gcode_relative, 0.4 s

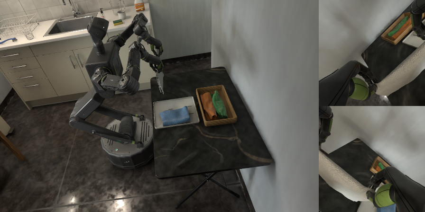R 389 -120 219, 0 0 -100, 100 10 0, 2, tips 16 40 123, 24 57 125, 6 57 125, -10 43 56, -22 42 51. L 391 89 221, 0 0 -100, -99 13 0, 0, tips 16 -41 123, 24 -56 125, 6 -55 125, -10 -43 56, -22 -42 51. Base. Camera 527 -1379 1029, -10 74 -66, 99 0 -15

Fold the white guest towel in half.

T1 G91 G1 X-0.5 Y-0.2 Z-0.8 A0.0 B0.0 C0.0 S0.0
